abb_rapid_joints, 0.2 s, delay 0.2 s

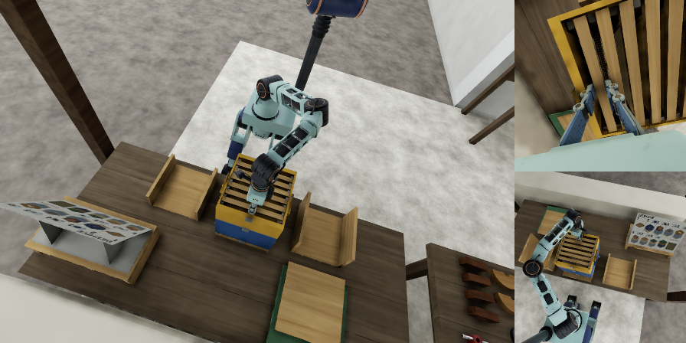R joints -47 65 -83 73 -115 -91 65, 610 100 327, 0 0 -100, -100 0 0, 25. Torso joints 362. Base. Camera 1046 104 1228, -55 -3 -83, -28 95 15
MoveAbsJ [-47.1,65.3,-83.4,72.8,-115.5,-91.4,65.4], vmax, fine, tool0;
g_MoveTo 24.8;
Set_torso [361.9];
Set_base [0.0,0.0,0.0];

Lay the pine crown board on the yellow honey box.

MoveAbsJ [-47.0,64.7,-83.7,72.3,-115.9,-92.0,65.6], vmax, fine, tool0;
g_MoveTo 36.1;
Set_base [0.1,0.0,0.0];
